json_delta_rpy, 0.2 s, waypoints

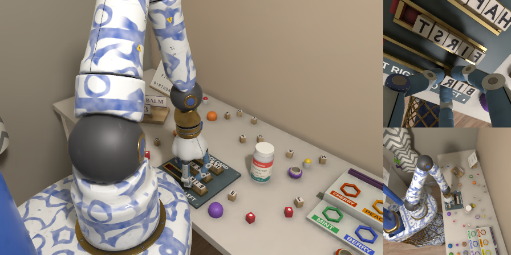R 339 -11 764, -1 -6 -100, -36 -93 6, 13, tips 0 -13 145, 14 6 147, -14 6 147. Base. Camera -235 -273 1361, 75 34 -56, 42 -91 0

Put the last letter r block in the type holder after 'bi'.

{"arm": {"position": {"x": 0.2, "y": 0.2, "z": 0.7}, "rotation": {"roll": 0.8, "pitch": -0.3, "yaw": -0.1}, "grip": 0.00, "thumb": {"thumb_x": 0.0, "thumb_y": 1.0, "thumb_z": 0.0}, "index": {"index_x": -2.0, "index_y": -1.0, "index_z": -1.0}, "middle": {"middle_x": 2.0, "middle_y": 0.0, "middle_z": -1.0}}, "base": {"forward": -0.2, "left": -0.5, "turn_left": 0.0}}
